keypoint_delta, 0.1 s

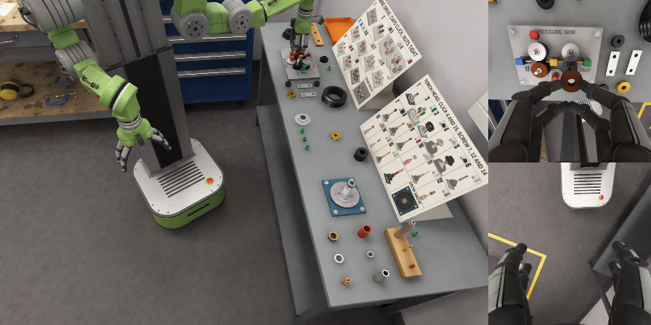R -293 796 553, 0 100 1, 83 0 55, 126, tips 18 -74 147, 18 74 147, -18 74 147, -18 -74 147. L 251 838 1159, -3 100 0, 12 0 -99, 22, tips 19 20 146, 18 -18 146, -18 -6 143, -18 5 142. Base. Camera 1761, 2 83 55, 100 -2 0

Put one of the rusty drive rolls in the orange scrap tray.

R499500499i500500500m500500500r500500500 L500499499497500515501500485t500485494i500523490m500512494r500488494 B498503499
